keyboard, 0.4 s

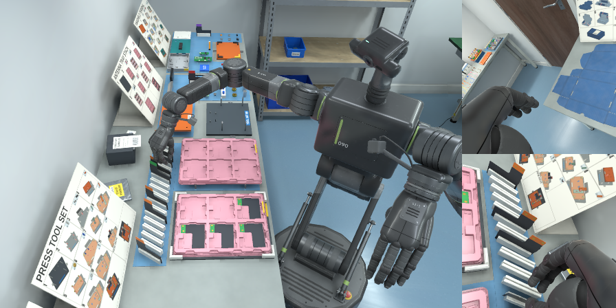R -209 963 1020, 9 99 6, -61 10 -79, 12, tips 15 34 124, 23 60 126, 7 60 125, -10 40 66, -21 39 60. L 316 608 396, 0 100 0, 53 0 85, 96, tips 15 12 123, 21 -106 124, 4 -106 125, -13 -107 122, -28 -104 102. Base. Camera 1095, 3 67 74, 100 -4 0

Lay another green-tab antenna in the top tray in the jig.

R> a53 f25 w24 k3 q6 j4
